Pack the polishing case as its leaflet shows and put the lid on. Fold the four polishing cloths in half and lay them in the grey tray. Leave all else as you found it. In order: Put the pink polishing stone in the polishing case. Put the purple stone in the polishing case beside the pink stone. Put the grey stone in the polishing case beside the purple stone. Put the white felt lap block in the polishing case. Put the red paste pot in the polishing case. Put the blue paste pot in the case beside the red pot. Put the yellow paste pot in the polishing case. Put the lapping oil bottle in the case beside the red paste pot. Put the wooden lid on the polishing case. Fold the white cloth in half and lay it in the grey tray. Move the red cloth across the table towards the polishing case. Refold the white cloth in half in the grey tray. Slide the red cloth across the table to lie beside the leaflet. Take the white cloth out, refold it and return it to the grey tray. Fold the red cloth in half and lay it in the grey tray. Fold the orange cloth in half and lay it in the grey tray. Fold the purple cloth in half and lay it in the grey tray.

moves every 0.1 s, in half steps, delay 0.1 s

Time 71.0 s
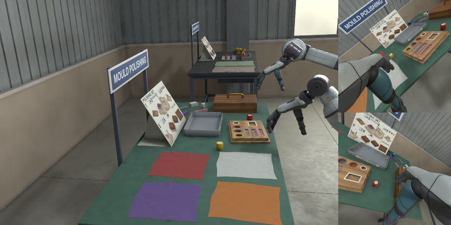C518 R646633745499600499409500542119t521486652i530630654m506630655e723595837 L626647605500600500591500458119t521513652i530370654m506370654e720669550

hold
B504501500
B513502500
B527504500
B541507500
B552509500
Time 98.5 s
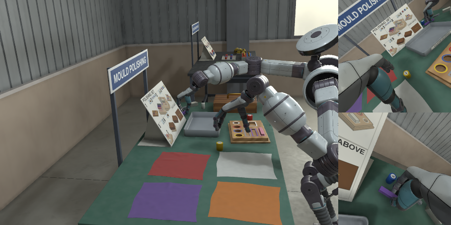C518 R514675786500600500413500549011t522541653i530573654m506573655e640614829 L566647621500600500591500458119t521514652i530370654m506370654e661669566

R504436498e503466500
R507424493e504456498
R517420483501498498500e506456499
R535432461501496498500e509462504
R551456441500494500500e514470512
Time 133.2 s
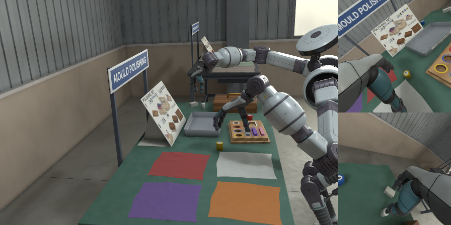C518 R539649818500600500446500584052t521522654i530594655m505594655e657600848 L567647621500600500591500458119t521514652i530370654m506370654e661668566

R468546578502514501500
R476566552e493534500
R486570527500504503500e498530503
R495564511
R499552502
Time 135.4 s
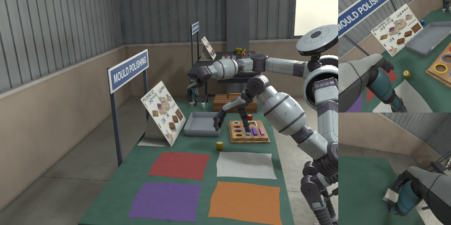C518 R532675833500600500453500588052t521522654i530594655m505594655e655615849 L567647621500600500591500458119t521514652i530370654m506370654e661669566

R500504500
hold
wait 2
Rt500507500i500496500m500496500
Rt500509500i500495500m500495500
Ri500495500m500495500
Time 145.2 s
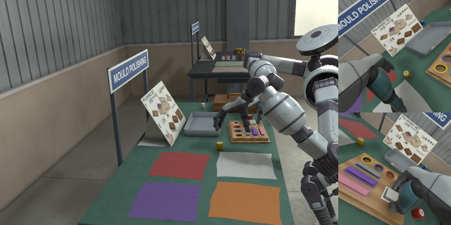C518 R610671705500600500401500511045t521527654i530591655m506592655e635603817 L567647621500600500591500458119t521514652i530370654m506370654e661669566

Rt500498500
Rt500502500i500499500
hold
Rt500502500
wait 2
R500492500t500497500i500503500m500503499
R500482500
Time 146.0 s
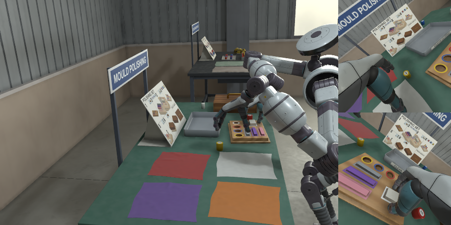C518 R610671705500600500401500511049t521524653i530592655m506592655e635603817 L567647621500600500591500458119t521514652i530370654m506370654e661669566

R500470500m500502500
R500462503
R501454516
R503454531e523472533
R505468552e534478553
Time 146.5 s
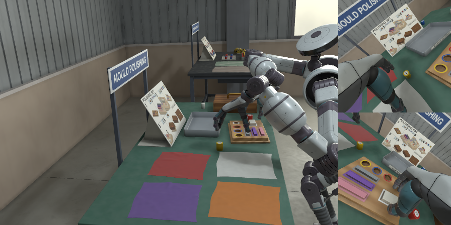C518 R610664706500600500401500511054t521521653i530595655m506595655e636600819 L566647621500600500591500458119t521514652i530370654m506370654e661669566

R507486566
R508500576
R506500575
R506500575e552504573
R508502572e554500569
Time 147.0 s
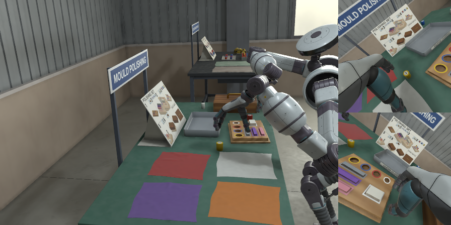C518 R612659722500600500401500511054t521521653i530595655m506595655e646599835 L566647621500600500591500458119t521514652i530370654m506370654e661669566

R509510565e548508560
R507520553
R502530536
R500532517
R501528506
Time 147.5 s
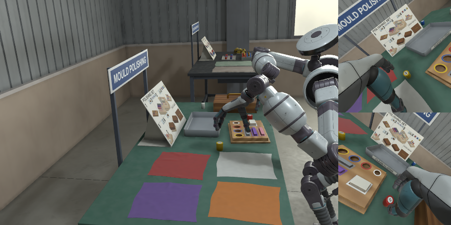C518 R613663737500600500401500511054t521521653i530595655m506595655e657602849 L567647621500600500591500458119t521514652i530370654m506370654e661669566

R500518500
R500508500
R500502500
hold
hold
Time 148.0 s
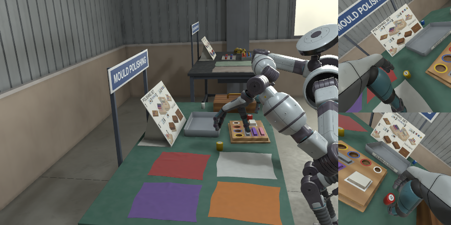C518 R613667737500600500401500511054t521521653i530595655m506595655e657605849 L567647621500600500591500458119t521514652i530370654m506370654e661669566

R500502500
R500506500
R500512500
R498516499
R501518498
R501520498e497506498
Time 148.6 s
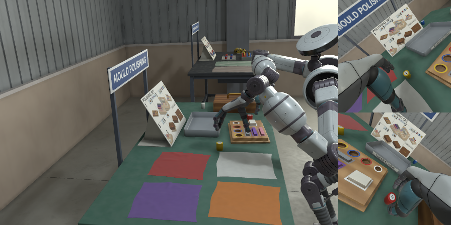C518 R613669737500600500401500511054t521521653i530595655m506595655e657606849 L567647621500600500591500458119t521514652i530370654m506370654e661669566

R501520498
R498518499
R500514500
R500510500
hold
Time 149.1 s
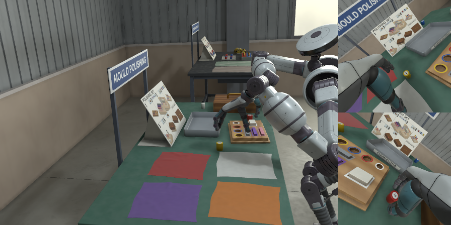C518 R613674737500600500401500511054t521521653i530595655m506595655e656608849 L566647621500600500591500458119t521514652i530370654m506370654e661669566

R500502500
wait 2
Rt500504500i500497500m500496500
Rt500505500i500495500m500495500
Rt500505500m500495500
Rt500504500i500495500m500495500
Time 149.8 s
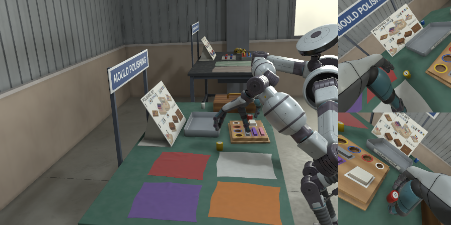C518 R613674737500600500401500511047t521524653i530592655m506591655e656609849 L567647621500600500591500458119t521514652i530370654m506370654e661669566

Rt500503500i500495500m500495500
Rt500503500i500495500m500495500
Rt500503500i500495500m500495500
Rt500504500i500495500m500495500
Rt500504500i500495500m500495500
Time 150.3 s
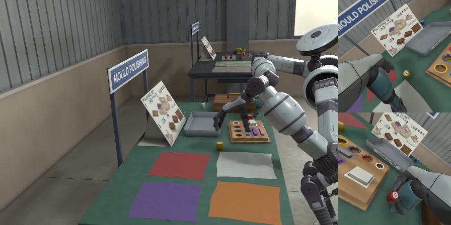C518 R613674737500600500401500511034t522529653i530584655m506583655e656609849 L567647621500600500591500458119t521514652i530370654m506370654e661669566

Rt500504500i500495500m500495500
Rt500499500i499500500m500495500
Ri500501500m500495500
Rt500503499i500497499m500500499
Rt500508499i500494499m500500499
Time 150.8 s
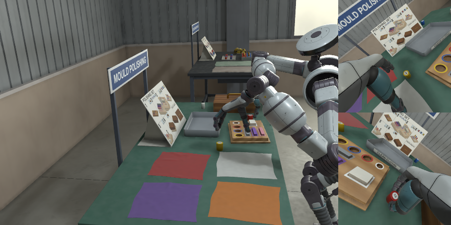C518 R613674737500600500401500511030t522529653i530582655m506577655e656609849 L567647621500600500591500458119t521514652i530370654m506370654e661669566

Rt500509499
Ri500495499m500498500
Rt501508498i500494498m500498499
Rm500497499
hold
Rt501509499
hold
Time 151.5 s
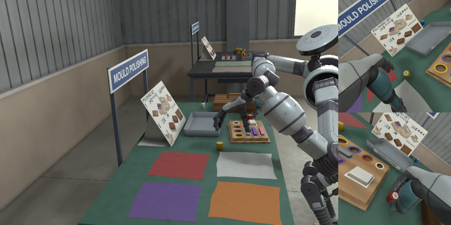C518 R613674737500600500401500511027t521532653i530581654m506577654e656609849 L566647621500600500591500458119t521514652i530370654m506370654e661669566

R500498500i499494499
R500492500t501509498
R500484500i500493498
R500472500t501509498
R500462500
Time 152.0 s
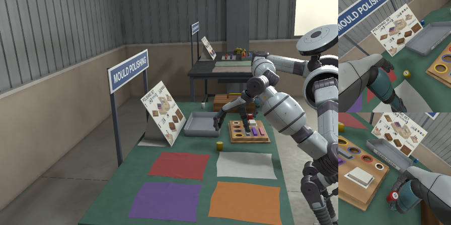C518 R613673737500600500401500511027t521532653i530581655m506577654e656608849 L566647621500600500591500458119t521514652i530370654m506370654e661669566

R498450499t501510498e507460500
R498442496e505456496
R487438484i499492499e494458484
R477446467t501511498i499492498e479468468
R464464450e462474446
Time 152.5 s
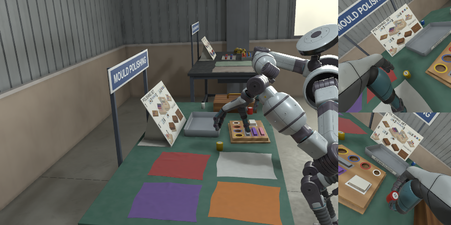C518 R613660736500600500401500511027t521532653i530581655m506577654e657600848 L567647621500600500591500458119t521514652i530370654m506370654e661668566

R459488440e454488441
R453496435
R453500435
R454498433
R455500435e460494435
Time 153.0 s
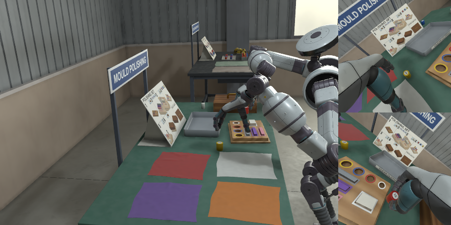C518 R602656722500600500401500511027t521532653i530581655m506577654e646597834 L566647621500600500591500458119t521514652i530370654m506370654e661669566

R455500435
R453500435
R455504435
R456506437e469506437
R466520452e477506450
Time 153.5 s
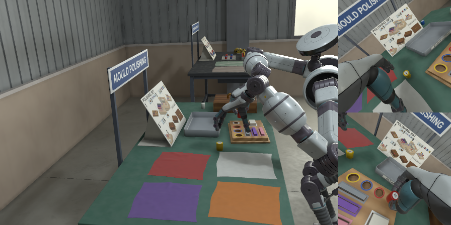C518 R591656705501600500401501511027t521532653i530581655m506577654e636597817 L567647621500600500591500458119t521514652i530370654m506370654e661669566

R477534467
R490544486
R496536495
R499528502
R502516501
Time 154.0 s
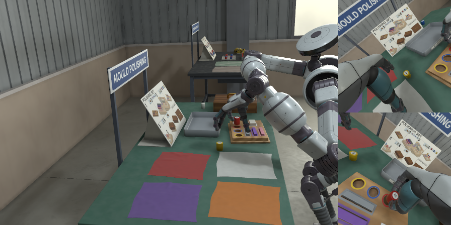C518 R586663697500600500401500511027t521532653i530581655m506577654e632601809 L566647621500600500591500458119t521514652i530370654m506370654e661669566

hold
hold
R500500500
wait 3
R500502497
hold
R500504497
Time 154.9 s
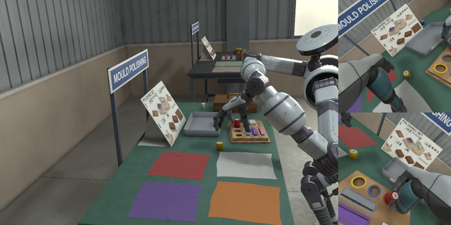C518 R586666697500600500401500511027t521532653i530581655m506577654e632602809 L567647621500600500591500458119t521514652i530370654m506370654e661669566

R498504499
R500506500
R500506500
hold
R500504500
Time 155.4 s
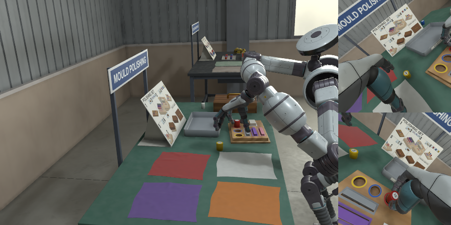C518 R586667697500600500401500511027t521532653i530581655m506577654e631603809 L567647621500600500591500458119t521514652i530370654m506370654e661669566

R500504500
R500506500
R500506500
hold
R500504500
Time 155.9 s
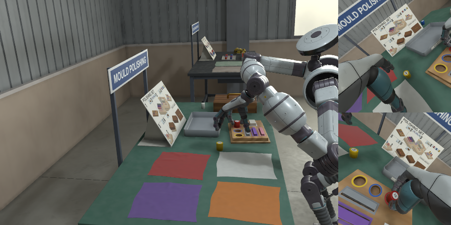C518 R586668697500600500401500511027t521532653i530581655m506577654e631604809 L567647621500600500591500458119t521514652i530370654m506370654e661669566

R500504500
R500506500
R500504500
R500504500
R500504500
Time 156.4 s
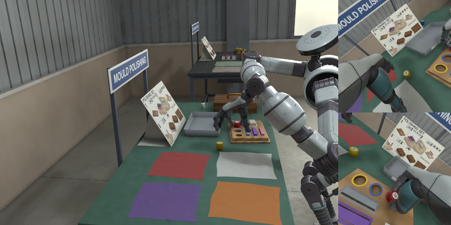C518 R586669697500600500401500511027t521532653i530581655m506577654e631605809 L567647621500600500591500458119t521514652i530370654m506370654e661669566

R500506500
hold
R501504498
R501506498
R500500500
hold
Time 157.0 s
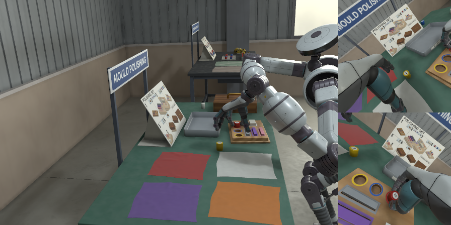C518 R586670697500600500401500511026t521532653i530581655m506577654e631605809 L567647621500600500591500458119t521514652i530370654m506370654e661669566

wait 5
Rt501505499i500496499m500499500
Rt500499500i500501500m500501500
hold
Rt500499500m500501500
Ri500501500m500501500
Rt500499500i500502500m500502500
Rt500495500i500506500m500506500
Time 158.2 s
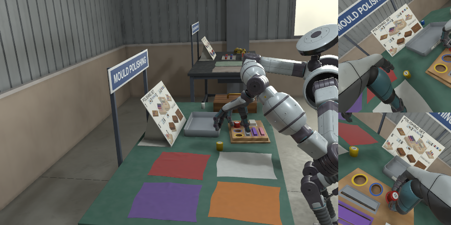C518 R586670697500600500401500511031t521530653i530583655m506579655e631605809 L567647621500600500591500458119t521514652i530370654m506370654e661669566

Rt500492500i500507500m500511500
Rt500495500
Rt500499500i500502500
hold
Rt500502500
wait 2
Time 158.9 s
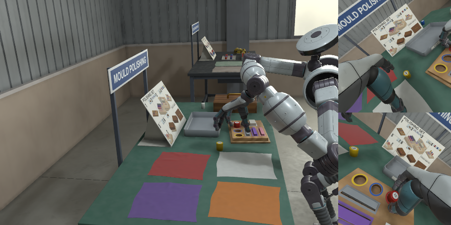C518 R586670697500600500401500511044t521526653i530590655m506590655e631605809 L567647621500600500591500458119t521514652i530370654m506370654e661669566

R500490500t500499500i500502500m500502500
R500480500t500495500i500505500m500505500
R500464500
R499454502
R492440511e510464510
R481440523
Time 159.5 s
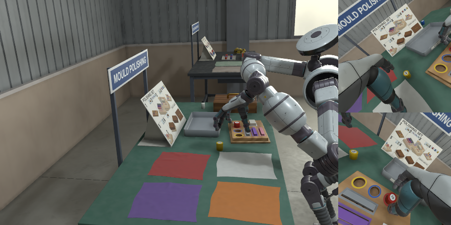C518 R585664697500600500401500511053t521521653i530595655m506595655e632603809 L567647621500600500591500458119t521514652i530370654m506370654e661669566

R461454549500502500500
R445476569
R432492584501504498500e523504555
R430500586500504500500e523508550
R432500587500504500500e524506549
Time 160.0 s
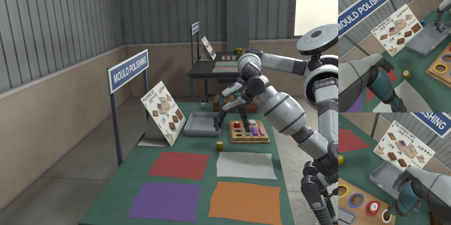C518 R575654710500600500401500513054t521521653i530595655m506595655e636599818 L567647621500600500591500458119t521514652i530370654m506370654e661668566

R433500585500504500500e524510549
R433498585e522512542
R433502585500504500500e520516538
R430502586e517512531
R430500586499504502500e518506530
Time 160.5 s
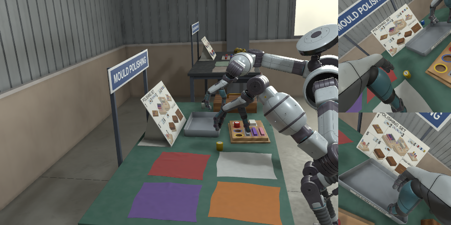C518 R558654731501600500401501516054t521521653i530595655m506595655e642602829 L567647621500600500591500458119t521514652i530370654m506370654e661669566

R430502586500504503500
R432500584500504503500
R433502585500504500500
R430500586500504500500e506510512
R427500583e502502504
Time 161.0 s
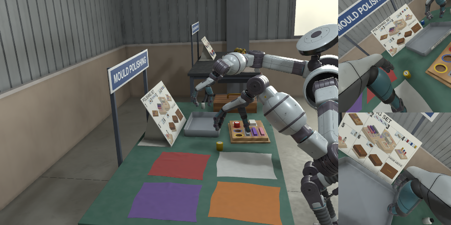C518 R541655753501600500402501519054t521521653i530595655m506595655e645605835 L567647621500600500591500458119t521514652i530370654m506370654e661669566

R425500579500504503500
R422502573
R415504565
R408506558e471512461
R403504552e466506447
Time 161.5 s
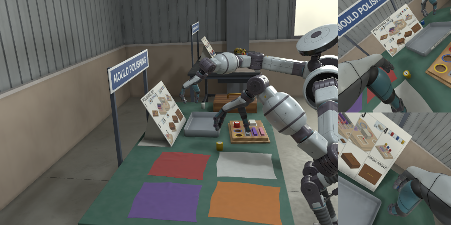C518 R522655772501600500402501521054t521521653i530595655m506595655e643608833 L567647621500600500591500458119t521514652i530370654m506370654e661669566

R406504544500502503500
R412508539
R431524530
R449540520
R471546509
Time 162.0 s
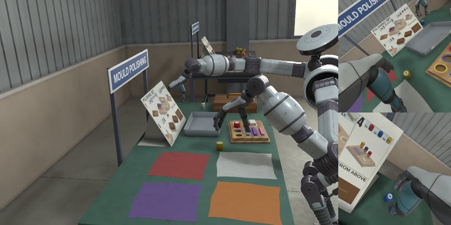C518 R500657784501600500402501522054t521521653i530595655m506595655e634611817 L567647621500600500591500458119t521514652i530370654m506370654e661668566

R488542504
R498530499
R500520500
R501510498
R500504497
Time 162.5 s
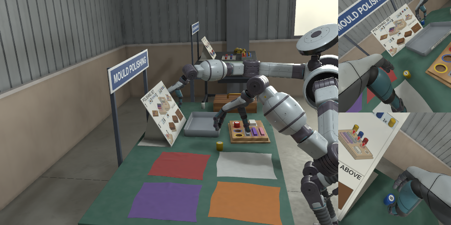C518 R496666785500600500402500522054t521521653i530595655m506595655e632617815 L567647621500600500591500458119t521514652i530370654m506370654e661668566

hold
hold
hold
R500504500
R500508500e502496501
R500514500
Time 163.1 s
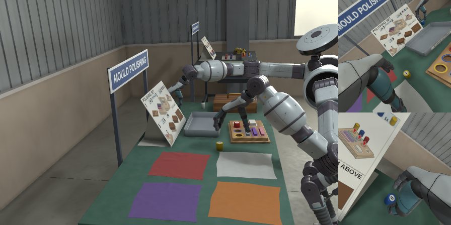C518 R496666785500600500402500522054t521521653i530595655m506595655e632617815 L567647621500600500591500458119t521514652i530370654m506370654e661668566

R500514500
R500518500
R500520500
R500520500
R500518500
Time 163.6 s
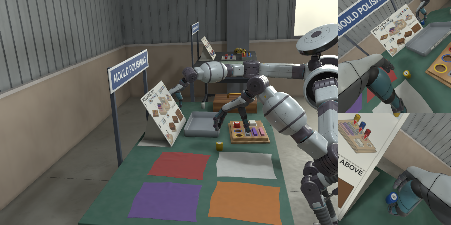C518 R496670785500600500402500522054t521521653i530595655m506595655e632618815 L567647621500600500591500458119t521514652i530370654m506370654e661668566

R500512500
R500510500
hold
hold
hold
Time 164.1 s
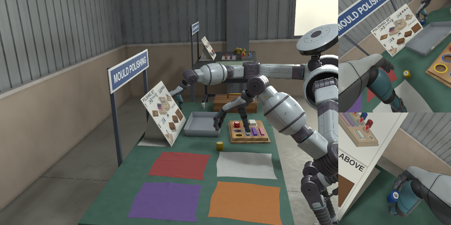C518 R496674785500600500402500522054t521521653i530595655m506595655e632620815 L567647621500600500591500458119t521514652i530370654m506370654e661668566

Rt500504500i500498500m500498500
Rt500507500i500494500m500495500
Rm500495500
Rt500505500i500494500m500495500
Rt500504500i500494500m500495500
Rt500504500i500494500m500495500
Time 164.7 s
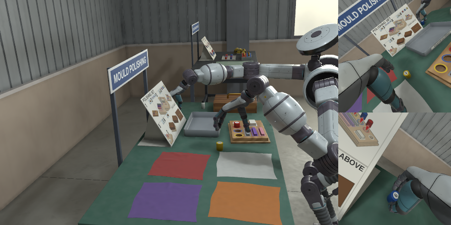C518 R496674785500600500402500522040t521528653i530588655m506589655e632620815 L567647621500600500591500458119t521514652i530370654m506370654e661668566

Rt500504500i500494500m500495500
Rt500505500i500494500m500495500
Rt500505500i500499500m500495500
Rt500500499m500495500
Rt500499499m500495500
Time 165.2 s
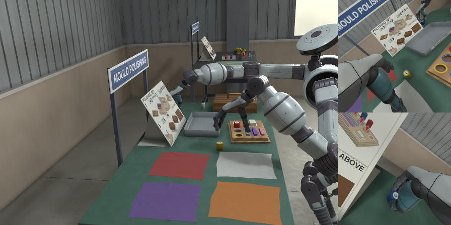C518 R496673785500600500402500522029t521533654i530583655m506581655e632620815 L567647621500600500591500458119t521514652i530370654m506370654e661668566

Rt500505499i500495499m500500499
Rt501510499i500493499m500500499
Rt501512498m500500499
Rt501510498m500498499
Ri499493498
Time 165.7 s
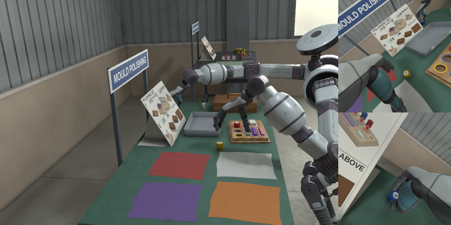C518 R496673785500600500402500522027t521534653i530582655m506580654e632620815 L567647621500600500591500458119t521514652i530370654m506370654e661668566

hold
hold
R500494500
R502484501
R503468500
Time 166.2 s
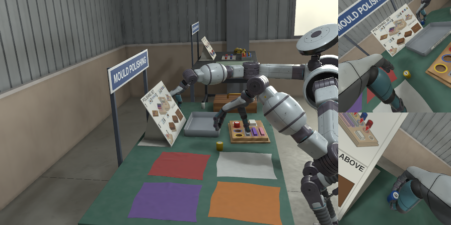C518 R496673785500600500402500522027t521534653i530582655m505580654e632620815 L566647621500600500591500458119t521514652i530370654m506370654e661668566

R503456500
R503442500
R507434497e503460502
R525430488500498500500e512452521
R548434480e522460542
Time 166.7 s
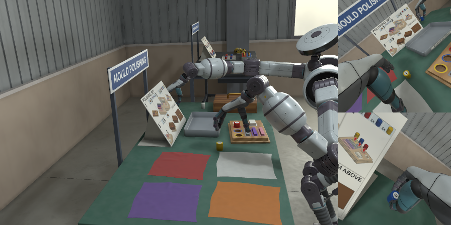C518 R497660785500600500402500522027t521534653i530582655m505580654e633614816 L566647621500600500591500458119t521514652i530370654m506370654e661668566

R573454468500498500500e534472563
R589480460500496497500t502510498i500492498e539480566
R596496450500496497500t502511498i500491498e538482561
R595498444t502512497m500497499e535488551
R590502434500496497500e527494538
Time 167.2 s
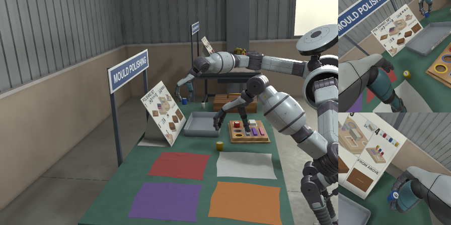C518 R517652775499600501402499519027t521534653i530582655m505580654e641607830 L566647621500600500591500458119t521514652i530370654m506370654e661668566

R582502428e515494520
R573502420500496497500i499490497e507490507
R566498412e499486494
R564504408500498497500e491490484
R559498405e487486476
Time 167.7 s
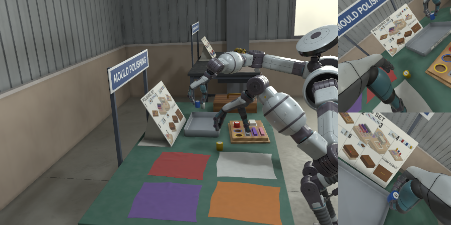C518 R536653756499600500401499517026t521534653i530582655m505580654e645605835 L567647621500600500591500458119t521514652i530370654m506370654e661669566

R559500405500498497500e485486472
R560504408e483492471
R558498406500496500500e481486465
R560500408
R560500408
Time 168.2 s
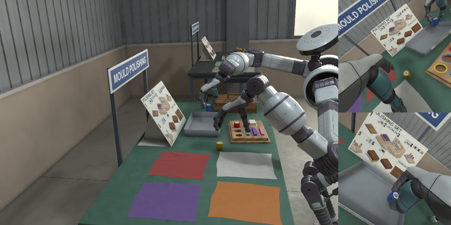C518 R551653733499600500401499515026t521534653i530582655m505580654e641601828 L567647621500600500591500458119t521514652i530370654m506370654e661668566

R559498409501498498500e478488455
R558500406e475486448
R558498406500498500500e476488447
R558500406498496499500e477490445
R559500409e479488443
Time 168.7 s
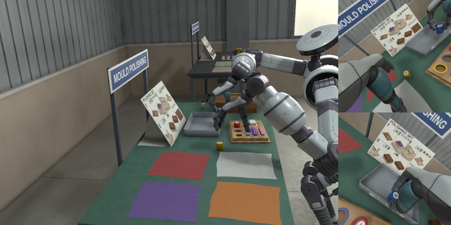C518 R566653709499600500401499513026t521534653i530582655m505580654e635599816 L567647621500600500591500458119t521514652i530370654m506370654e661668566

R560502408e478490438
R559500409500498500500e478490431
R555504414e479494429
R548514424501498498500e482500439
R535530444
